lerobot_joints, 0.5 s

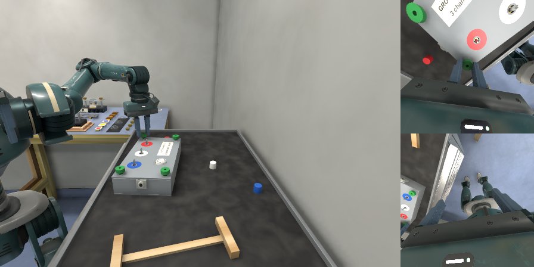R joints 126 7 -80 97 -52 97 -84, 283 51 1300, 0 0 -100, 0 -100 0, 110. L joints 70 146 -61 135 -67 89 163, 118 472 1166, 1 1 -100, -18 -98 -1, 23. Torso joints 495. Base. Camera 778 105 1457, -65 66 -37, 70 71 3
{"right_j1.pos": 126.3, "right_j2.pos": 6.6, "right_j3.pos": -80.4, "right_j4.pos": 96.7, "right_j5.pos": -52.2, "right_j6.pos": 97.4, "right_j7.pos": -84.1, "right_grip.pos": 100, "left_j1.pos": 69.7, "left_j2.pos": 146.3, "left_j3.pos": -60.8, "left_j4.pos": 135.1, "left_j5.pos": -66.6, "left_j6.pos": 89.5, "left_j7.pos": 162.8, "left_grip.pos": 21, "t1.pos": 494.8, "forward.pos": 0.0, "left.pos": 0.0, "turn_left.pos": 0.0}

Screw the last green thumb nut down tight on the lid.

{"right_j1.pos": 126.2, "right_j2.pos": 6.6, "right_j3.pos": -80.5, "right_j4.pos": 96.6, "right_j5.pos": -52.3, "right_j6.pos": 97.4, "right_j7.pos": -84.2, "right_grip.pos": 100, "left_j1.pos": 76.6, "left_j2.pos": 142.7, "left_j3.pos": -62.6, "left_j4.pos": 135.2, "left_j5.pos": -69.1, "left_j6.pos": 95.5, "left_j7.pos": 142.6, "left_grip.pos": 11, "t1.pos": 495.6, "forward.pos": 0.1, "left.pos": 0.1, "turn_left.pos": 0.0}
